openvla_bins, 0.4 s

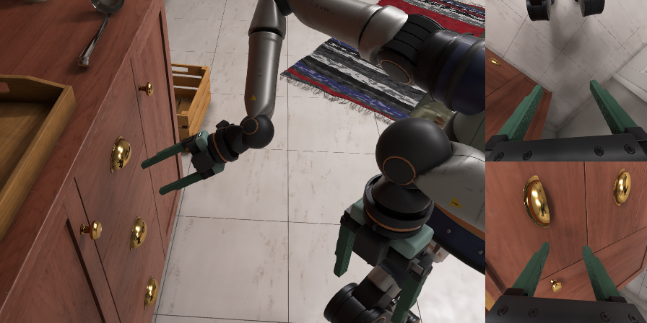R -174 31 980, -88 39 28, 47 80 37, 56. L 160 162 609, 0 74 67, 66 51 -56, 80. Camera 773, 0 -74 -67

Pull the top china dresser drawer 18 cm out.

117 127 145 130 76 157 179 128 128 128 128 128 128 255
